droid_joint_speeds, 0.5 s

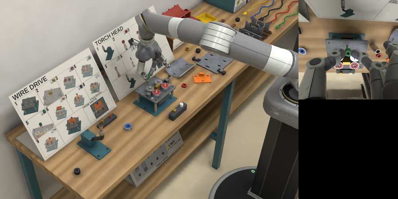R joints 42 61 -60 81 29 81 52, 200 -623 999, -3 0 -100, -100 5 3, 12, tips 0 -19 175, 30 95 176, 0 16 177, -30 105 172. Torso joints 837. Base. Camera 1394 293 2221, -59 -45 -68, -61 79 0

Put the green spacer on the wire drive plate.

[0.00, 0.01, 0.01, 0.00, 0.01, -0.01, 0.00, 1.00, 0.000, 0.000, 0.000, 0.000, 0.000, 0.000, 0.000, 0.000, 0.000, 0.000, 0.000, 0.000, 0.000, 0.000, 0.000, 0.000]
